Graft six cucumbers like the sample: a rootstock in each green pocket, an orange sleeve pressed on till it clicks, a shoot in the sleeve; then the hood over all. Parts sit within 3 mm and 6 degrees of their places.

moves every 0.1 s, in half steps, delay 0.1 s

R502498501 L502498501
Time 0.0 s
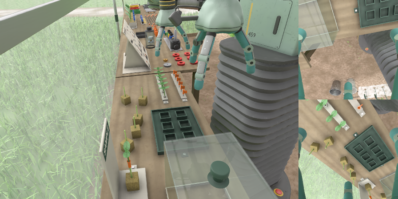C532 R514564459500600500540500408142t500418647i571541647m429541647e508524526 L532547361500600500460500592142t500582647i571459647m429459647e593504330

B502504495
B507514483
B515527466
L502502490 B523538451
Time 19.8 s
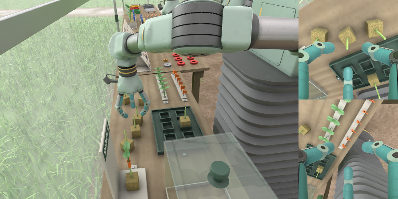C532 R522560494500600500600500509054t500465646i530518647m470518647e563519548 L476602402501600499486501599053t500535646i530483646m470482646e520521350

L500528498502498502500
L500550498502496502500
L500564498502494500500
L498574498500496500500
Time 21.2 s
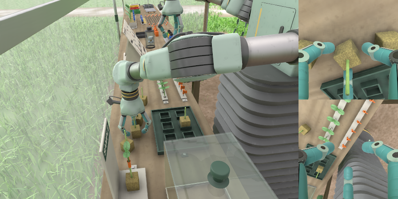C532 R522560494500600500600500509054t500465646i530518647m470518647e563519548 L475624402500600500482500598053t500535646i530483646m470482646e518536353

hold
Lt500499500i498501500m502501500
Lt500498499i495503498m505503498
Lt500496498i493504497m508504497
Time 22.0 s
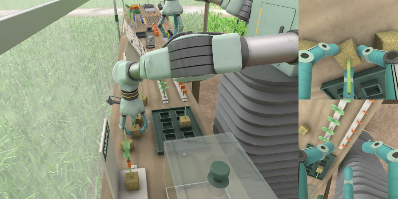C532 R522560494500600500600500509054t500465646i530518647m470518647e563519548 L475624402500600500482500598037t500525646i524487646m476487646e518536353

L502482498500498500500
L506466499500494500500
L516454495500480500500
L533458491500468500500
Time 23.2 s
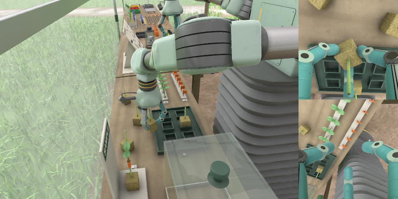C532 R522560494500600500600500509054t500465646i530518647m470518647e563519548 L492614398499600500436500577036t500524646i524487646m476487646e521526340

L557492485500456498500
L557492485500456498500e506496478
L557492487500458500500e506496480
L557492487500458500500e506498480
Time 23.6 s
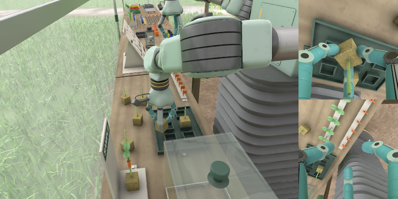C532 R522560494500600500600500509054t500465646i530518647m470518647e563519548 L502613396500600500417500556036t500524646i524487646m476487646e522525334

L557492487500458500500t500496499i491502497m509503497e506504480
L559492487500456498500e508502477
L557492487500456498500
L557494487500458500500
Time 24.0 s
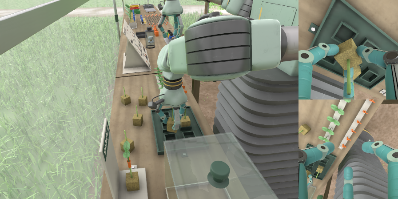C532 R522560494500600500600500509054t500465646i530518647m470518647e563519548 L512612394500600500405500532036t500524646i524487646m476487646e523525330

L555494487500458500500
L555504487500458500500
L543516490500464500500
L529526492500472500500
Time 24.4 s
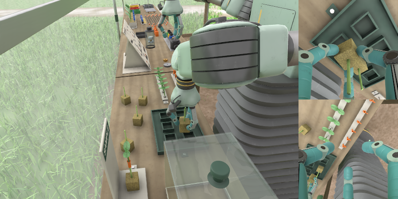C532 R522560494500600500600500508054t500465646i530518647m470518647e563520548 L523611392500600500400500505036t500524646i524487646m476487646e525526326

L514520495500484500500
hold
L502500498500498500500
hold
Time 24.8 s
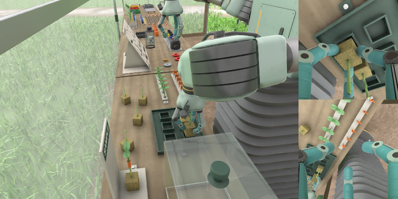C532 R522560494500600500600500509054t500465646i530518647m470518647e563520548 L526615391500600500400500492036t500524646i524487646m476487646e525530325

hold
L504504500
L504512500500502500500
L504516500
L502518500i491503497m510502497
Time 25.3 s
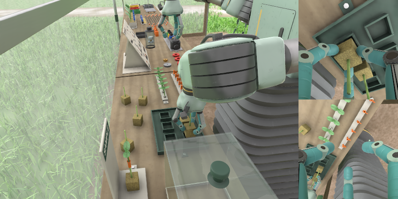C532 R522560494500600500600500508054t500465646i530518647m470518647e563520548 L526617391500600500400500492036t500524646i524487646m476487646e524531326

L502518498
L502518498
L502516498
L502514498
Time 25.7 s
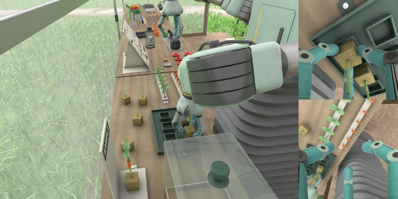C532 R522560494500600500600500508054t500465646i530518647m470518647e563520548 L526620391500600500400500492036t500524646i524487646m476487646e524534326

L502508498
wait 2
Lt500498499i493502498m507502498
Lt500499500i498501500m502501500
Lt500501500i501500500m499500500
Lt500502500i502499500m498499500
Lt500504500i503498500m497498500
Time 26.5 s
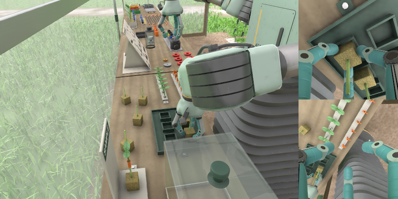C532 R522560494500600500600500509054t500465646i530518647m470518647e563520548 L526622391500600500400500493038t500525646i525486646m475487646e524536326

Lt500505500i503497500m497497500
Lt500508500i505497500m495496500
Li503498500m497498500
Lt500505501
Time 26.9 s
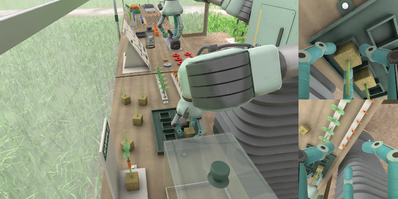C532 R522560494500600500600500509054t500465646i530518647m470518647e563520548 L526622391500600500400500492049t500532646i529484646m471483646e524536326

hold
L502496498m499500500
L502482498
L502462498
L496438498500504500500
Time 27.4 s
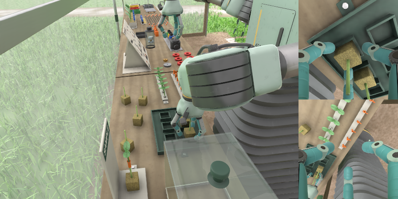C532 R522560494500600500600500509054t500465646i530518647m470518647e563520548 L526622391500600500400500492053t500535647i530483646m470483646e524535326

L486424497500510500500
L453430492500520500500
L419450487500528500500
L393470485502532500500
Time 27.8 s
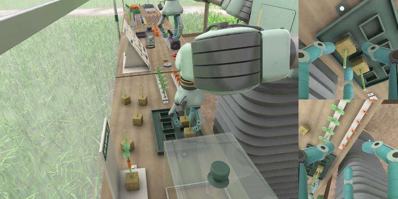C532 R522560494500600500600500509054t500465646i530518647m470518647e563520548 L523610391500600500400500498053t500535647i530483646m470483646e525526325

L385482482500534500500
L385486482500536500500
L385486482500536502500
L385486482502536502500
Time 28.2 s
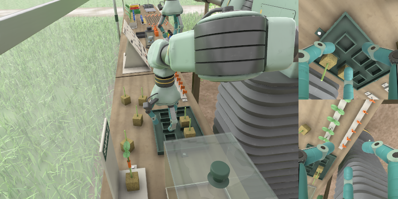C532 R522560494500600500600500508054t500465646i530518647m470518647e563520548 L502606388501600500402501519053t500535647i530483646m470483646e525522326

L387486482500536502500
L393488483500538500500
L405488484500536502500
L425490488500536502500
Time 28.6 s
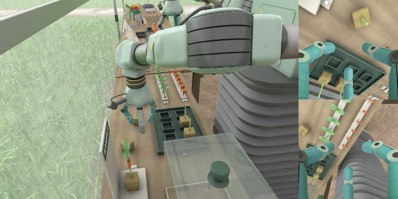C532 R522560494500600500600500509054t500465646i530518647m470518647e563520548 L481604385501600500409501541053t500535647i530483646m470483646e523522332

L447492491500534502500
L470494493500524502500
hold
hold
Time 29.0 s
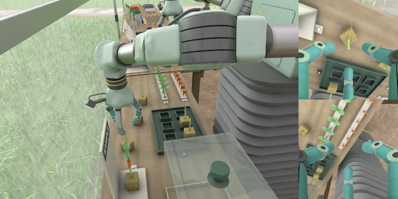C532 R522560494500600500600500509054t500465646i530518647m470518647e563520548 L469602383500600500419500559053t500535647i530483646m470483646e521524339

hold
L502512498500498500500
L500528500500496500500
L500550500500494500500
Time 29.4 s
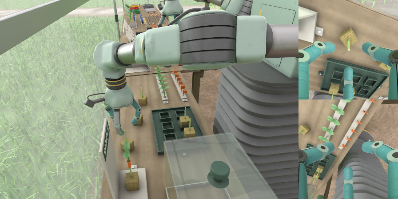C532 R522560494500600500600500509054t500465646i530518647m470518647e563520548 L469603383500600500420500560053t500535647i530483646m470483646e521524339

L500562498502494500500
L502574498
L502572498
L504560498500498502500
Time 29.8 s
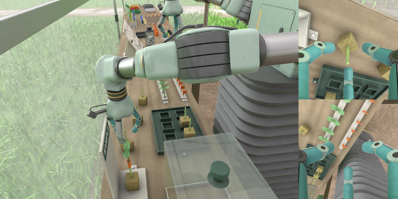C532 R522560494500600500600500508054t500465646i530518647m470518647e563520548 L468614383500600500418500557053t500535647i530483646m470483646e520532340

L504544498
L504524498
hold
hold
